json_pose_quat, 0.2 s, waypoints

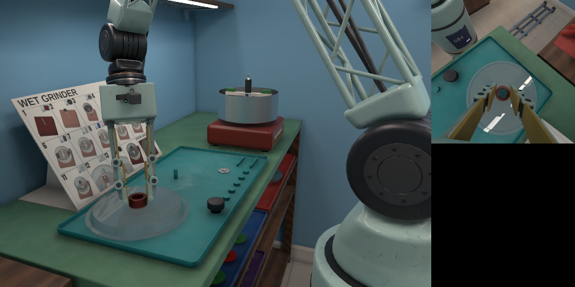R 542 -45 66, -21 27 -94, 79 62 0, 41. Base. Camera 119 536 408, 35 -88 -31, -93 -37 0
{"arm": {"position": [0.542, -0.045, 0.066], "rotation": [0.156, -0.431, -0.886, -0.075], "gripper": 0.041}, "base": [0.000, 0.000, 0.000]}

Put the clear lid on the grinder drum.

{"arm": {"position": [0.536, -0.064, 0.100], "rotation": [0.155, -0.431, -0.886, -0.075], "gripper": 0.033}}
